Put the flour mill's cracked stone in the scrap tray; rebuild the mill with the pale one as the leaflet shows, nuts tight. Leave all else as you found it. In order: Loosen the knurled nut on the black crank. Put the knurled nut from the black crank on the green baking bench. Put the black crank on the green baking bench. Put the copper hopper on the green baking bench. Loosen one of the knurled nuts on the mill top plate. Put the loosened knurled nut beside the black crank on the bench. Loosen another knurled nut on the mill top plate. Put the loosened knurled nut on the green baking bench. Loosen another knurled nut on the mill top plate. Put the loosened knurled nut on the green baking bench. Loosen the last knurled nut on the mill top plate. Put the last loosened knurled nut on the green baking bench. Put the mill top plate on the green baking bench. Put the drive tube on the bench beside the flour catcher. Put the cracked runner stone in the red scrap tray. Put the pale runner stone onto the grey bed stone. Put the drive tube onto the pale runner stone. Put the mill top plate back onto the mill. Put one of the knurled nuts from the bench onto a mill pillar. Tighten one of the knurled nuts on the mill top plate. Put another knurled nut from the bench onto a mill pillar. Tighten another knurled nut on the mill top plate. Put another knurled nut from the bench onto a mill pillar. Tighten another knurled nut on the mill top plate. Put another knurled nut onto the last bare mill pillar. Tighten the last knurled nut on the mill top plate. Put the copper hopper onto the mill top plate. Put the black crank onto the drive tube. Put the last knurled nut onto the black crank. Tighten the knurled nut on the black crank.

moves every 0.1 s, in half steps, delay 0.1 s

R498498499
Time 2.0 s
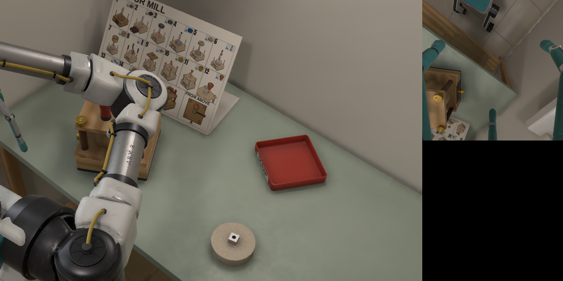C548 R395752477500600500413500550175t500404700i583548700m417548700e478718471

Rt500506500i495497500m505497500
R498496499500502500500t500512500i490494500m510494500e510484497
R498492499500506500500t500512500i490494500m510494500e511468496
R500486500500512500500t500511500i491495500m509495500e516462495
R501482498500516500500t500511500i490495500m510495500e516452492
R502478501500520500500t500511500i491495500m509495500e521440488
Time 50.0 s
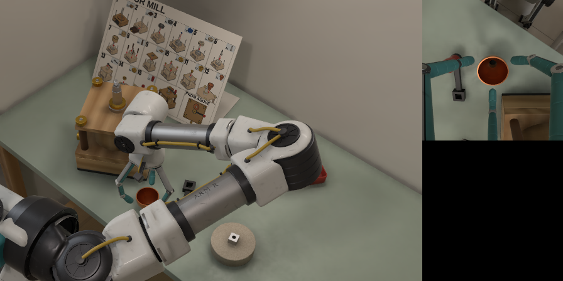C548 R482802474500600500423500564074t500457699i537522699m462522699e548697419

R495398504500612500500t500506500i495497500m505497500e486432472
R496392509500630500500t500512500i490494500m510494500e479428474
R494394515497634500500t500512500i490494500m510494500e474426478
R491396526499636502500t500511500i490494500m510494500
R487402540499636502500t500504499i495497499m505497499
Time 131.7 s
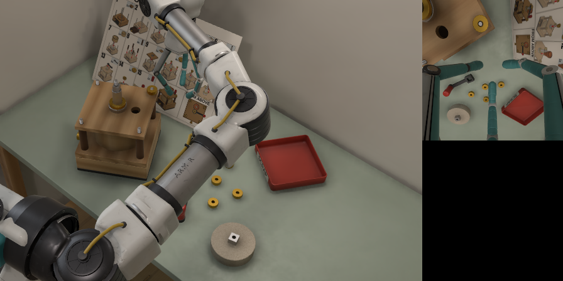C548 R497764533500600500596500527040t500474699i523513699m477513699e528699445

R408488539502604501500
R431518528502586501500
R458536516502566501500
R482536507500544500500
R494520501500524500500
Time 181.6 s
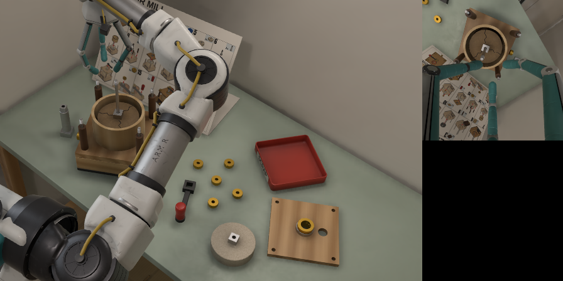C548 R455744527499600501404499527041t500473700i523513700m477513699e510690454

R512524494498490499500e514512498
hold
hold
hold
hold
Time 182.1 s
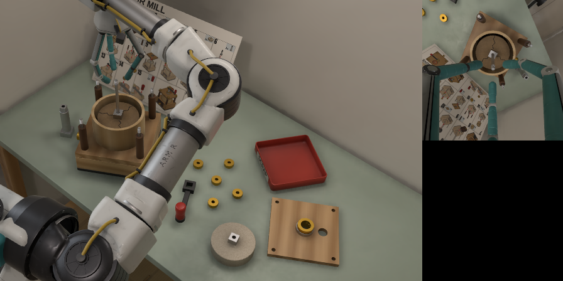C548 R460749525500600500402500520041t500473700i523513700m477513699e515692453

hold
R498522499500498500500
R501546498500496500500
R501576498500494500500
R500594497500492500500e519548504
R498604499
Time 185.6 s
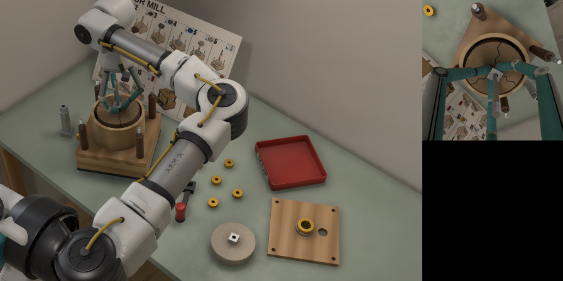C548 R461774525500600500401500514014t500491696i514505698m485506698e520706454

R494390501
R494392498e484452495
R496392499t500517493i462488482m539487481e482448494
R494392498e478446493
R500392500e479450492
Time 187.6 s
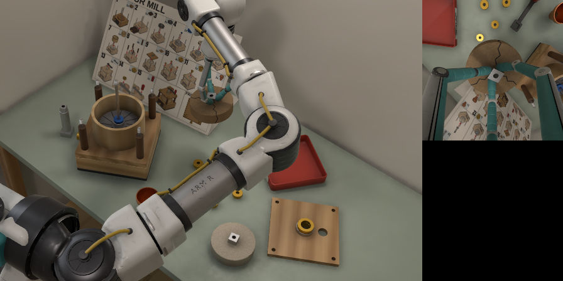C548 R524762521500600500401500514013t500492696i514506698m486507698e541700432

R618558489e525542476
R620558490t500511496e519538484
R617560490m540489481e514540491
R617560490i460491481e510538497
R614560491e506548502
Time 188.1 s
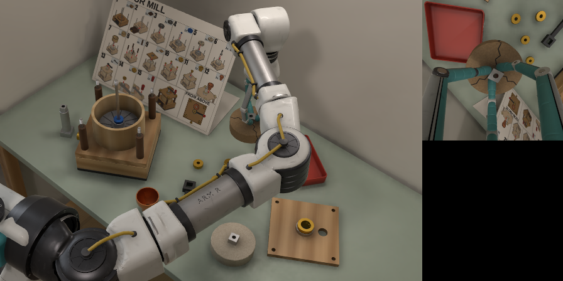C548 R550777519499600499401499514013t500492696i514506698m485507698e547709427

R612562491e500550510
R602562491t500510496e495548514
R586560492e490540520
R563552492e490534520
R539544494e490528517
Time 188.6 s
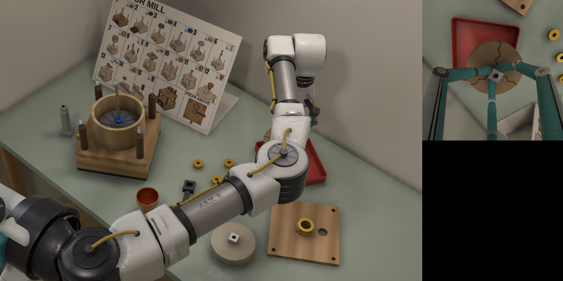C548 R573792518499600500401499514014t500492696i514506698m485507698e547718428

R521530496t500509497i460491481m541490481e492522514
R507512498e493512510
Re494506508
Ri460492481m541490480
hold
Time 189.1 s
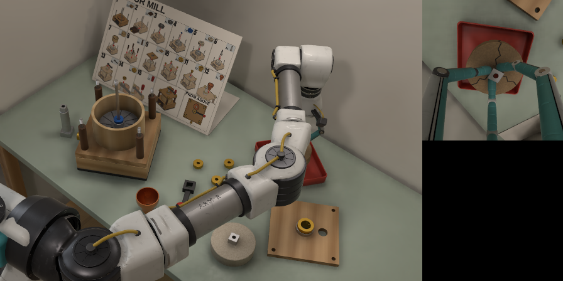C548 R578798517500600500401500514014t500491696i514506698m485507698e547722429

Rt500508497
hold
Ri459492481
R497490498
R495488496
Rt500507498m542491480
R495490496
hold
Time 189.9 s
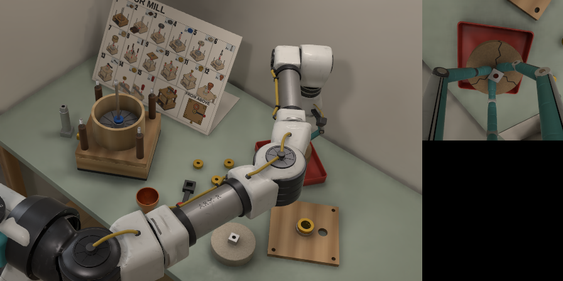C548 R578798517500600500401500514014t500491696i514507698m486507698e547722429

hold
R502508501
R505526504
R502540504
R499542502
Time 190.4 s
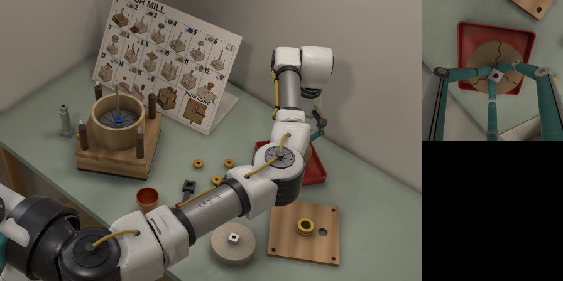C548 R578800517500600500401500514014t500491697i514507698m486507698e546723430

R496532499
R497522498
hold
hold
hold
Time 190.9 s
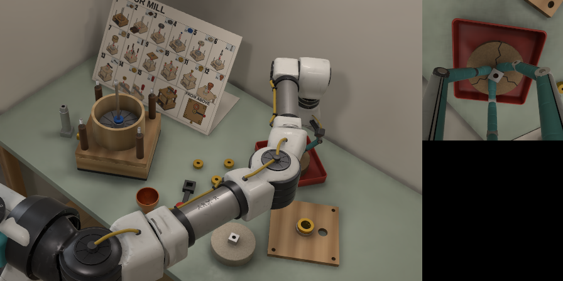C548 R579809518500600500401500514014t500491697i514507698m486507698e545727431

R497498498t500505498i471489487m533493486
Rt500502500i489498497m512498497
Rt500499500i500501500m499500500
Rt500499500i501501500m499501500
Rt500498500i501501500m499501500
Rt500498500
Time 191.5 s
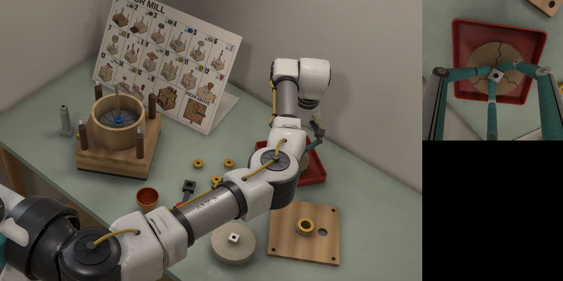C548 R579809518500600500401500514019t500489697i516508699m483508699e545728431

R495494496t500498500i501501500m499501500
R495474496t500489501i507505500m493505500
R493454492t500487501i508506500m491507500e502478497
R480440470500504500500t500489501i505504500m494505500e525468464
R463444440500508500500t500495501m499501500e548468423
R442458407500512500500e562478387
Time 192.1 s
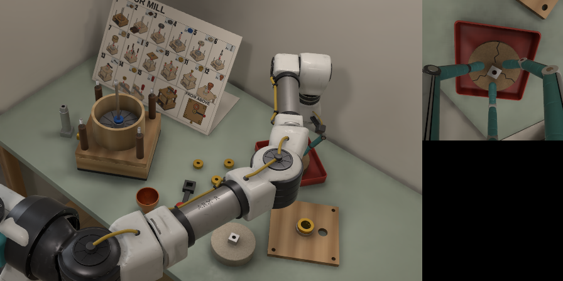C548 R578803517500600500401500515041t500475698i524513699m475515699e547724429

R431474386500514500500t500499501i500500501e561488368
R422486374499514502500e551494368
R417494370499514502500t500499500e541500368
R417496370499514502500e531502376
R417498370498514503500e523504380
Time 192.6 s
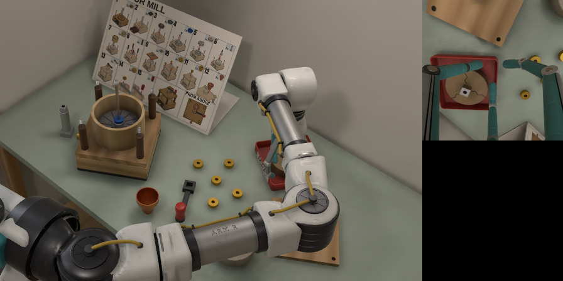C548 R564798494501600501403501524042t500473699i524513700m476514699e559720401

R419500372498514503500e515504386
R420502373498514503500e509506392
R426502382499514502500e504508395
R432504391499512502500e498508409
R442506407499510502500
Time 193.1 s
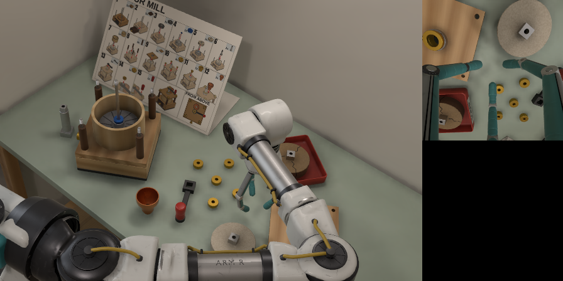C548 R547798466501600501406501534042t500472699i524513700m476514699e563721375

R450508423498508503500
R462512441498506503500
R471514458499506502500
R482510477
hold
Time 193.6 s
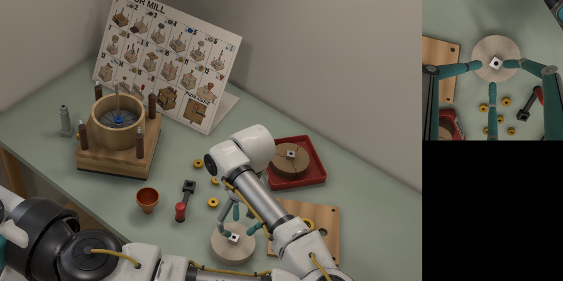C548 R537800450500600501408500540042t500472699i524513700m476514699e562723362

hold
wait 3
R498498499
R500500500
hold
hold
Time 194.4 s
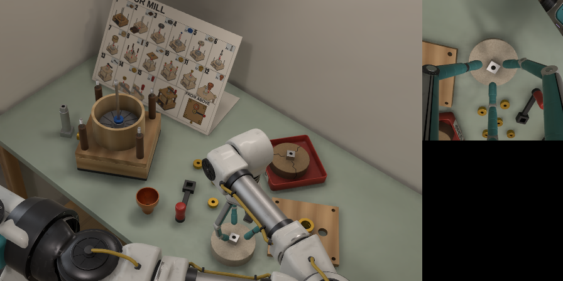C548 R537801449500600500409500541042t500472699i524513700m476514699e562723361

hold
R497516500500502500500
R498534499500504500500
R498542499
R498536499
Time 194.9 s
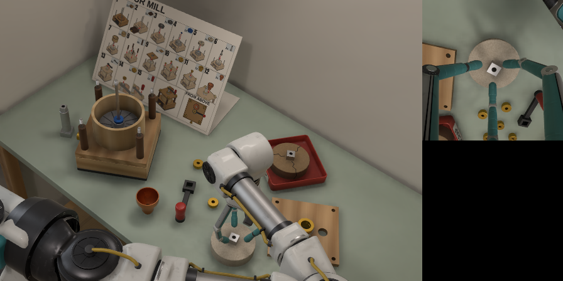C548 R537805449500600500409500542042t500472699i524513700m476514699e562724361

R498522499
hold
hold
Rt500502501i497499500m501499501
Rt500508501i492496500m506496501
Rt500512500i489494500m510494500
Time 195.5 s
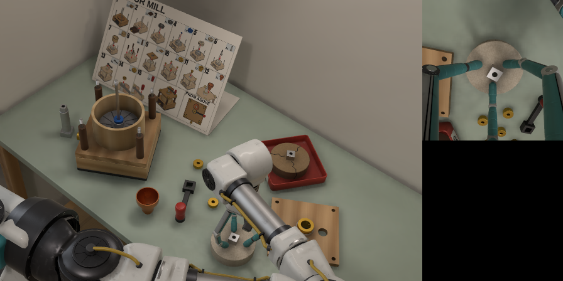C548 R537809449500600500409500542041t500473699i523513700m476514699e562726361

Rt500514500i489494500m511494500
Rt500506498i493496498m507496498
Rt500513494i480489491m519490492
Rt500522489i467482482m532482483
Rt500523490i464480481m535481482
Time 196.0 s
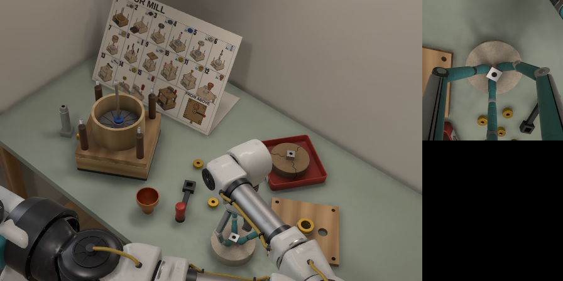C548 R537809449500600500409500542018t500488698i515508700m485508699e562726361

R497496500i464483482m534483483
Rt500520491m534485483
Ri464484482
Ri464485482m535485483
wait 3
R496476502
R495454504498498499500
R488422509500496497500t500518493i463485482m536486483
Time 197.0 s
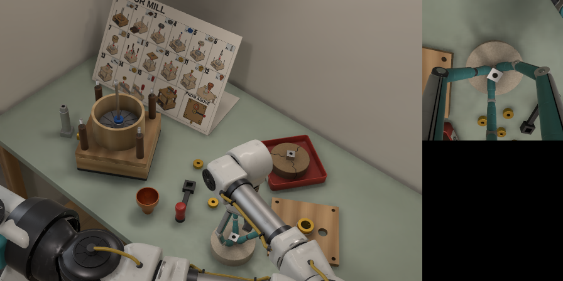C548 R537809449499600500409499542014t500491696i514506698m486506698e562726361

R480394517500494500500e502466514
R464380531500492500500e504458535
R452378544500492500500t500515494i462485481m537487482e503454560
R437390558500492500500e502456581
R428400569500492500500e499452592
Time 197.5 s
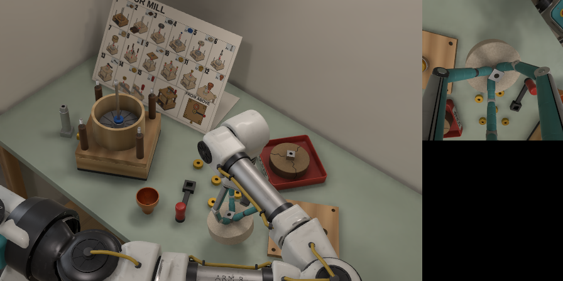C548 R533790454500600500408500538012t500493695i514506698m485505698e562719367

R422410574500490500500
R417416578500490500500i461485480m538488481
R413422580500490500500
R412424581500492500500t500514495m539488481
R410426583500492500500e466454609
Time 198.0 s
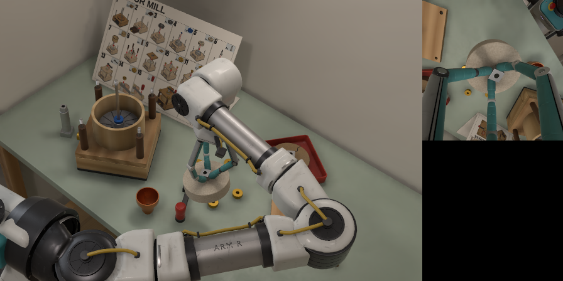C548 R516771470500600500405500532012t500493695i514506698m486506698e560709391

R412426581500492500500e459454604
R412426581502492501500t500513495i460486480e451448598
R412424581502492501500
R412424581502492501500
R413426582500490500500i459486479m540488480
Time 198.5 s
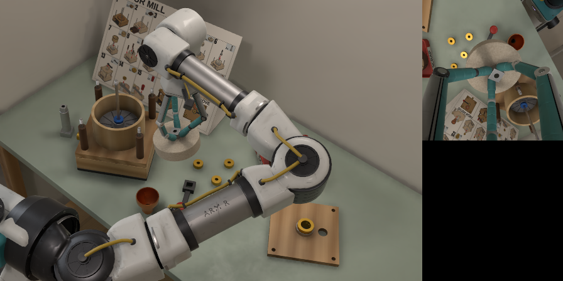C548 R498756488500600500403500526013t500493696i514506698m486506698e550698415

R414426581500490500500t500512496
R412426581503490500500e420458583
R412426581503492500500e414458578
R412430581503492500500e407462578
R412440581502492501500i459487479e404472575
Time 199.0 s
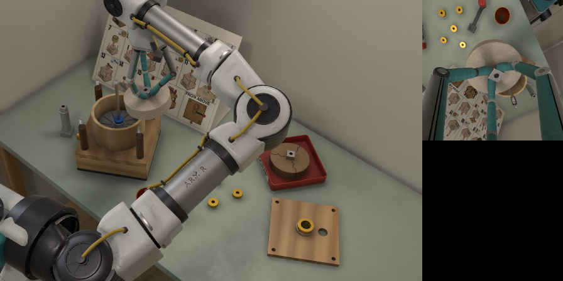C548 R480742507500600499402500519013t500492696i514506698m486506698e533688435

R413456580500492500500t500511496m541489480e404484568
R424486568502494501500e419498562
R440516553503494500500m540489480e445512544
R464534531m540489481
R484534515503496500500t500510496
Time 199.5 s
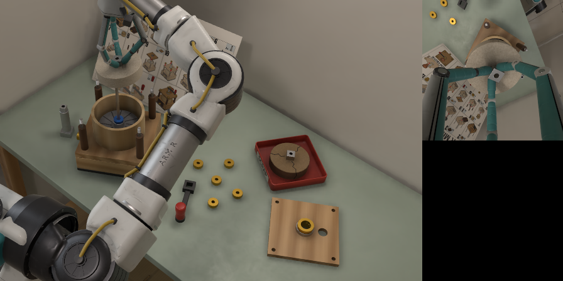C548 R463736523500600499401500514013t500492696i514506698m486506698e514685450

R493520502i458487479m541489480
Ri458488479
hold
Rt500509497i459488480m540490481
hold
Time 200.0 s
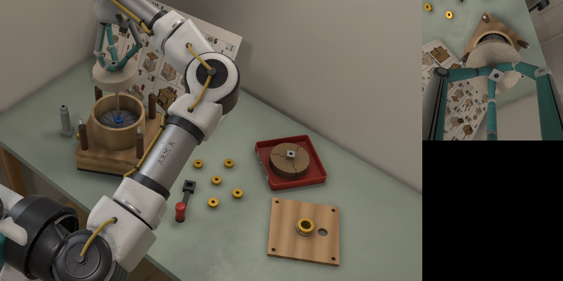C548 R461741525500600500401500512013t500492696i514506698m486506698e514688452

Ri458488479m541490480
hold
Rt500509497i458489479
Rt500508497
Rm541491480
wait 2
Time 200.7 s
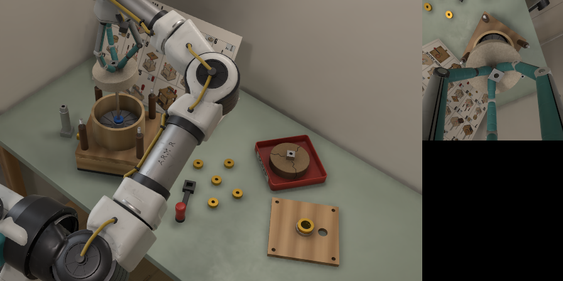C548 R461741525500600500401500512013t500492696i514506698m486506698e514688452

R495496496
R497500498i458490479
R497506498t500507498
R498508499
R497508498m541492480
R497506498
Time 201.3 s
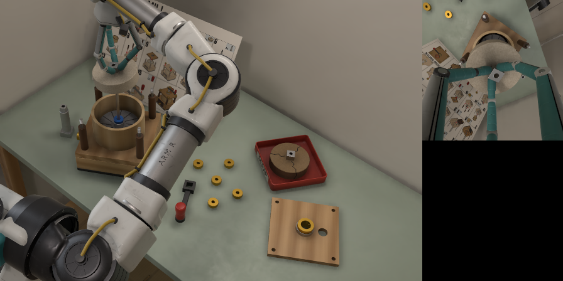C548 R461743525500600500401500512013t500492697i514506698m486506698e514689452

R497506498t500506498
R497506498
R497506498
R497506498
R497506498
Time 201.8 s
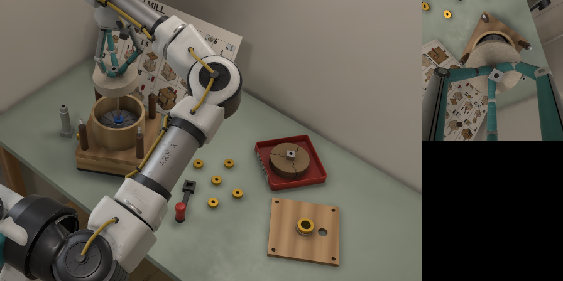C548 R461746525500600500401500512013t500492697i514506698m486506698e515690452

R496506499t500505498
R496504499i457491479m542492480
R496504499
R497506498
R497506498
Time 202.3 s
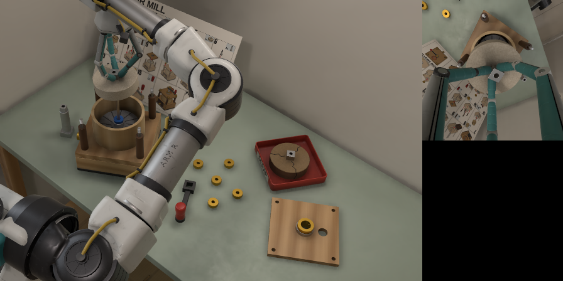C548 R461749525500600500401500512013t500492697i514506698m486506698e515692452

R497506498
R497504498
hold
hold
hold
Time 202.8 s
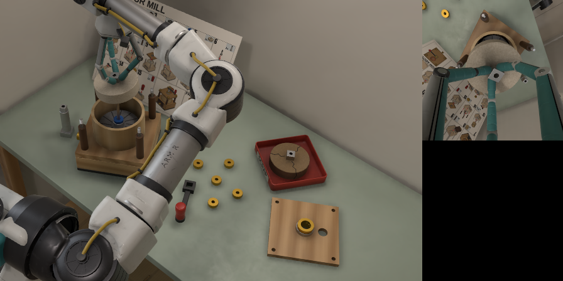C548 R461751525500600500401500512013t500491697i514506698m486506698e516693452

R497514498t500505499e502506501
R498536499e509520502
R498566499e511532506
R498584499e515546506
R497590500e514552508
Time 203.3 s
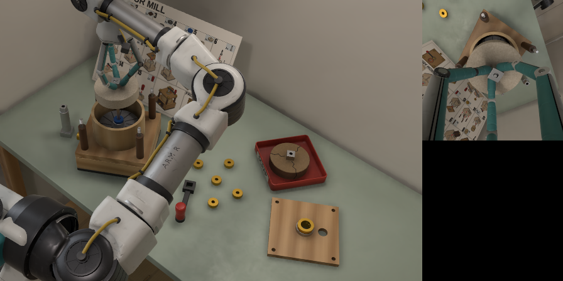C548 R461757525500600500401500512013t500491697i514506698m486506698e517695453

R497582498e512548507
R497566498e508538506
R497548498e504526505
R496526499
hold
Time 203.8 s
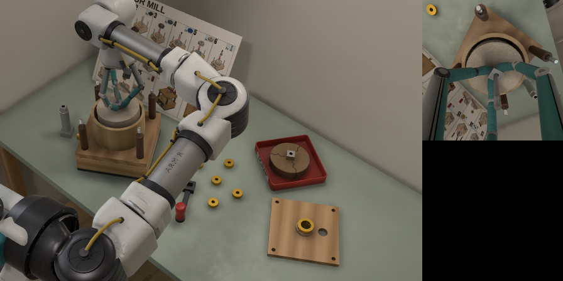C548 R461775525500600500401500512013t500491697i514506698m486506698e520704454

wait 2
R497494498
hold
R497496498
R497500498
R497504498
